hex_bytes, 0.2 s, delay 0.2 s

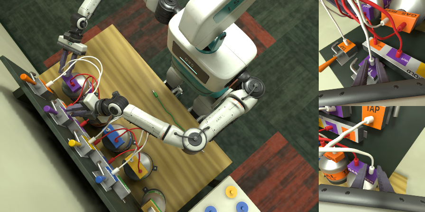R -467 1119 437, -38 53 -76, -89 0 45, 32. L -371 1001 215, -86 52 3, 43 74 -52, 23. Base. Camera 1354, 0 97 23, 100 0 0

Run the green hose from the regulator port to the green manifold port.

7FB80E7FD800800800BF080A7FD7F5800800800BF6800800800
